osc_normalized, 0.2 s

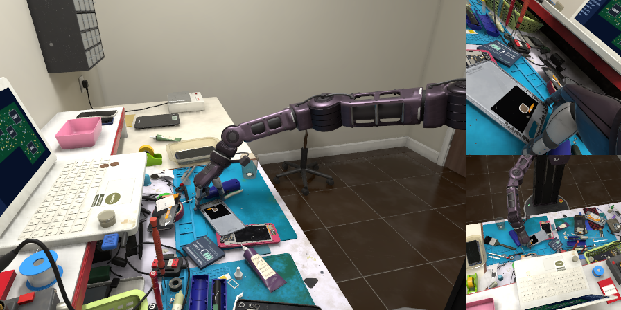R 648 -349 780, -2 8 -100, 96 28 1, 51, tips 12 -5 104, 13 80 106, 6 37 57, -8 34 52, -18 33 47. Camera 718 367 1281, -18 -88 -44, -98 21 -3

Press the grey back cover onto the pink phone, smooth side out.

[-0.004, -0.001, -0.005, 0.006, -0.004, 0.000, 0.10, 0.000, 0.000, 0.000, 0.000, 0.000, 0.000, 0.000, 0.000, 0.000, 0.000, 0.000, 0.000, 0.000, 0.000, 0.000]
